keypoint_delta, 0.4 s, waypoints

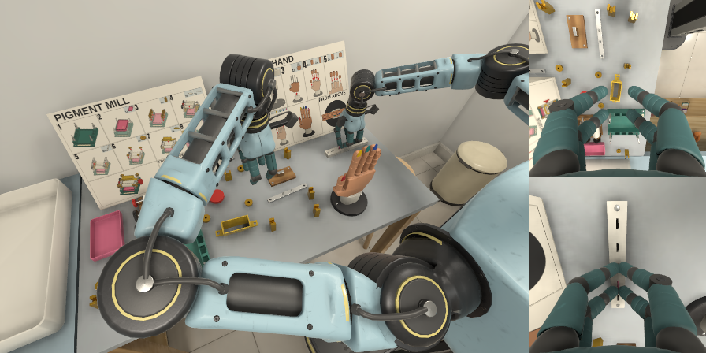R 261 638 647, 0 100 0, 39 0 -92, 0, tips 18 -5 131, 19 8 131, -19 8 131, -19 -7 131. L -31 439 365, 1 100 0, 38 0 -92, 25, tips 18 21 131, 19 -21 131, -19 -21 131, -19 21 131. Base. Camera 676, -3 79 62, 100 3 0

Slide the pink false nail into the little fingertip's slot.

R500479501499500503502500495t500503499i500495498m500496499r500505499 L500500500498500504501500496t500500500i500500500m500500500r500500500 B500500500
